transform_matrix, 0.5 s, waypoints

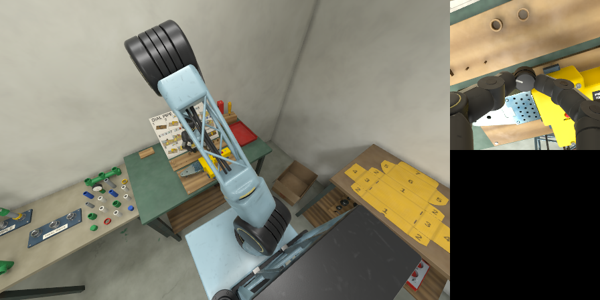R 660 12 103, 1 0 -100, -34 -94 -1, 18, tips 0 -22 175, 30 98 176, 0 20 177, -30 98 175. Base. Camera 6 165 876, 55 -32 -77, -51 -86 0
matrix: 0.940 -0.342 0.007 0.660 -0.342 -0.940 0.005 0.012 0.005 -0.007 -1.000 0.103; gripper: 0.018; thumb: 0.000 -0.022 0.175; index: 0.030 0.098 0.176; middle: 0.000 0.020 0.177; ring: -0.030 0.098 0.175
base: 0.000 0.000 0.000

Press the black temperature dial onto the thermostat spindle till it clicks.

matrix: 0.509 -0.861 0.003 0.595 -0.861 -0.509 0.000 -0.034 0.001 -0.002 -1.000 0.113; gripper: 0.003; thumb: 0.000 0.007 0.160; middle: 0.000 -0.026 0.151; ring: -0.030 0.094 0.176
